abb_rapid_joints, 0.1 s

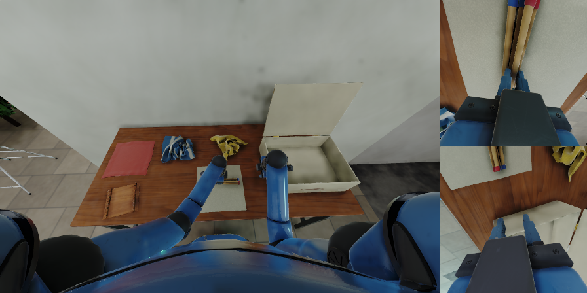R joints 2 -3 126 -1 -107 -92, 447 -235 185, 27 -3 -96, 96 0 27, 40. L joints -31 15 76 0 -91 -62, 468 -14 27, 0 0 -100, -100 4 0, 15. Torso joints 756. Base. Camera 104 -3 874, 60 -2 -80, -4 -100 0
T_ROB_R: MoveAbsJ [2.2,-2.6,125.8,-1.5,-107.4,-92.4], vmax, fine, tool0;
T_ROB_R: g_MoveTo 40.3;
T_ROB_L: MoveAbsJ [-30.5,15.4,75.9,0.2,-91.1,-61.8], vmax, fine, tool0;
T_ROB_L: g_MoveTo 14.9;
Set_torso [756.5];
Set_base [0.0,0.0,0.0];

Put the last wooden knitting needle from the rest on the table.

T_ROB_L: MoveAbsJ [-30.6,15.4,75.9,0.1,-91.1,-61.7], vmax, fine, tool0;
T_ROB_L: g_MoveTo 23.7;
Set_base [-0.1,0.2,0.0];
